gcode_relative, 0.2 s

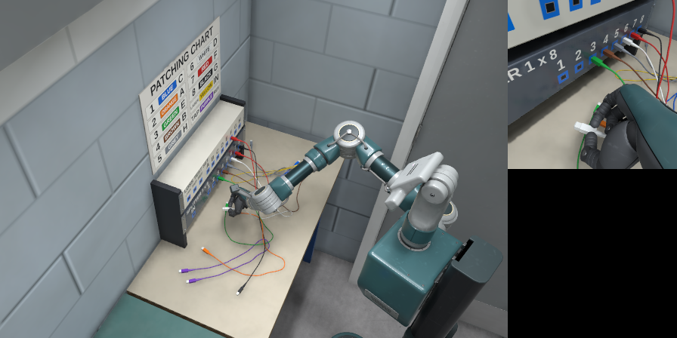R 623 88 84, 32 42 -85, 72 -69 -8, 0, tips 18 35 106, 19 56 107, 6 45 63, -10 43 56, -22 42 51. Base. Camera -102 791 1345, 46 -52 -72, -72 -69 4

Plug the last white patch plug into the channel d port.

G91 G1 X10.4 Y-17.1 Z43.4 A-0.9 B-0.9 C-4.0 S0.0
M100 (thumb) -0.1 2.5 -1.5
M100 (index) 0.4 -2.1 -1.9
